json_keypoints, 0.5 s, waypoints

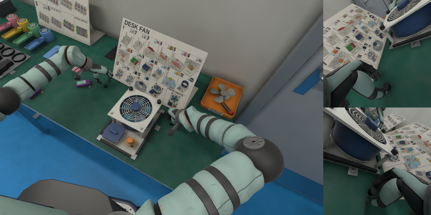R 531 -276 13, 0 0 -100, 82 57 0, 30, tips 13 18 104, 18 60 105, 3 60 106. L 668 88 39, -1 -1 -100, -50 87 0, 30, tips 13 -18 105, 18 -61 105, 3 -61 105. Base. Camera 127 -276 738, 54 7 -84, 19 -98 4
{"right": {"points": [531.4, -276.3, 132.9, 511.0, -290.6, 12.9, 552.0, -262.3, 12.9], "thumb": [12.6, 17.9, 104.3], "index": [17.7, 60.5, 105.4], "middle": [3.1, 60.3, 105.7]}, "left": {"points": [669.0, 89.2, 159.0, 656.0, 110.0, 38.9, 680.7, 66.8, 39.0], "thumb": [12.7, -18.4, 104.8], "index": [18.1, -60.8, 105.2], "middle": [3.3, -60.7, 105.2]}, "base": [0.0, 0.0, 0.000]}

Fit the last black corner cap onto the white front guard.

{"right": {"points": [531.4, -276.6, 132.8, 515.3, -287.8, 12.8, 547.6, -265.6, 12.8], "thumb": [12.6, 22.9, 104.3], "index": [17.8, 55.4, 105.4], "middle": [3.1, 54.3, 104.7]}, "left": {"points": [669.2, 88.9, 158.7, 656.5, 110.1, 38.7, 681.3, 66.9, 38.8], "thumb": [12.7, -18.7, 105.0], "index": [18.1, -60.9, 105.2], "middle": [3.7, -60.3, 105.3]}, "base": [0.1, 0.0, 0.000]}
